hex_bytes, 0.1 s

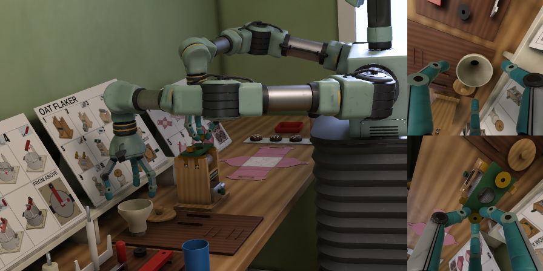R -46 474 1865, 0 100 0, -94 0 33, 20, tips 0 -17 146, 15 9 146, -16 10 146. L -229 536 1603, 0 100 0, -90 0 -44, 106, tips 0 62 147, 53 -31 147, -52 -30 147. Base. Camera 670, -2 25 97, 100 9 0

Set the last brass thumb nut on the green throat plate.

7FE80181F800800800F7E800800800800800800800800800800800800800800800403800800800800800800800800800800800800
